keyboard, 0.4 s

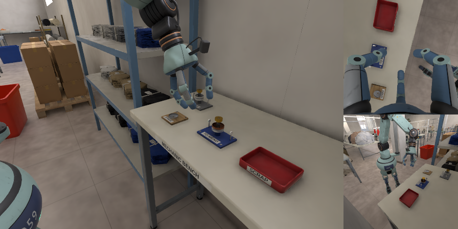R 56 207 480, 36 89 -30, -91 26 -33, 65, tips 0 -43 146, 34 20 146, -34 20 146. Base. Camera 390, -1 46 89, 100 3 0

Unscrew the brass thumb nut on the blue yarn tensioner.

> d43 f4 w68 i15 e1 j2 z15
